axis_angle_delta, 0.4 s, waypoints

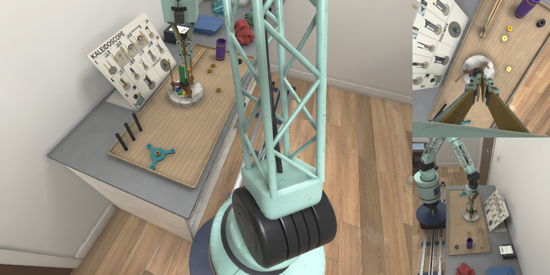R 714 -238 212, 0 0 -100, -65 -76 0, 2. Base. Camera 37 166 718, 46 -35 -82, -61 -79 0

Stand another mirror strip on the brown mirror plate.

position: 0.1 0.3 -0.4; rotation: 0.57 -0.34 0.75 0.3; gripper: 0.0
base: 0.0 0.0 0.0
